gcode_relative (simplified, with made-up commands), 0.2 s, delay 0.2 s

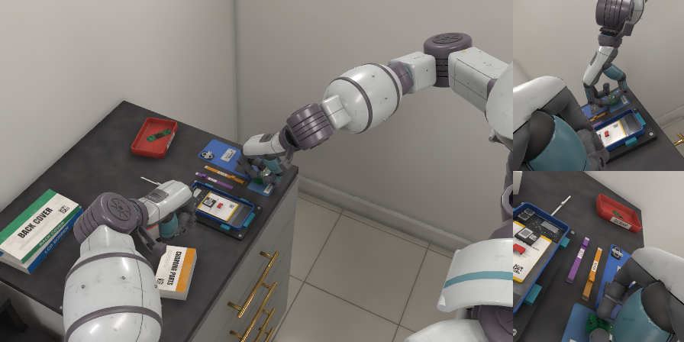R 635 -181 901, -1 0 -100, 99 -11 -1, 5, tips 24 38 133, 27 74 135, 9 55 93. L 673 83 996, -9 -28 -96, -3 96 -28, 0, tips 30 -55 100, 26 -61 154, 8 -54 93. Base. Camera 218 628 1911, 32 -60 -73, -88 -47 0

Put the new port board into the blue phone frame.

T1 G91 G1 X0.0 Y0.0 Z0.0 A0.0 B0.0 C0.0 S0.0
T1 M100 (middle) 0.0 0.1 -3.2
